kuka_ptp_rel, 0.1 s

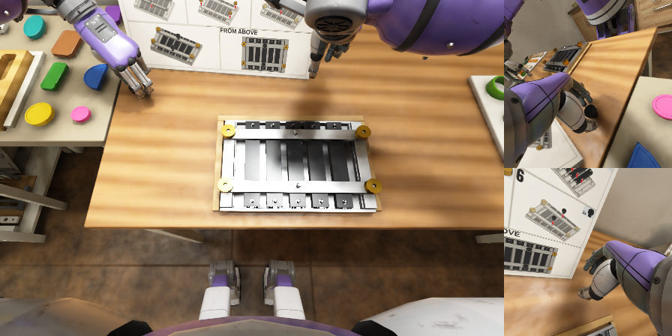R joints 107 40 -95 117 46 -97 110, 500 -138 78, 0 0 -100, 85 -53 0, 38, tips 15 20 125, 24 73 125, 6 74 126, -10 40 66. L joints 107 47 -102 66 128 -86 -113, 486 260 29, 0 0 -100, 59 81 0, 38, tips 15 -21 124, 24 -73 125, 6 -73 125, -10 -40 66. Torso joints 454. Base. Head 0 69. Camera 132 0 434, 36 0 -93, 0 -100 0

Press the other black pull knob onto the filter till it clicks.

R: PTP_REL {A1 0.28, A2 0.60, A3 0.18, A4 0.00, A5 0.14, A6 0.53, A7 -1.05}
R: GRIP(37.8)
L: GRIP(29.4)
L: SET_thumb({thumb_x 0.0, thumb_y -1.1, thumb_z 0.0})
L: SET_index({index_x 0.0, index_y 1.0, index_z 0.0})
L: SET_middle({middle_x 0.0, middle_y 1.3, middle_z 0.0})
